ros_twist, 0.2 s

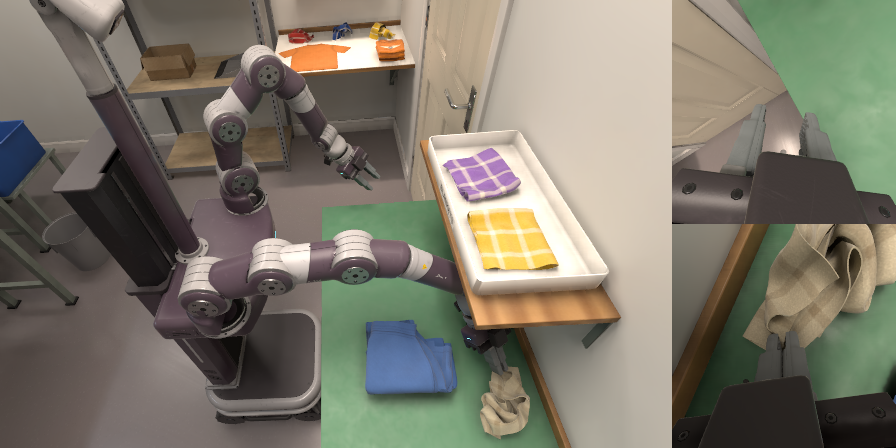R 692 -296 780, 33 -53 -78, -86 -52 -1, 6. L 447 289 860, 62 -5 -78, -57 -72 -41, 36. Base. Camera 371 -630 1653, -4 68 -73, 100 -2 -7

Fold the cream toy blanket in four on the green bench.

right_twist: {linear: {x: -0.005, y: 0.002, z: 0.004}, angular: {x: -0.04, y: 0.02, z: 0.00}}
right_gripper: {position: 0.001}
left_twist: {linear: {x: 0.000, y: 0.000, z: 0.000}, angular: {x: 0.00, y: 0.00, z: 0.00}}
left_gripper: {position: 0.036}
cmd_vel: {linear: {x: 0.000, y: 0.000}, angular: {z: 0.00}}
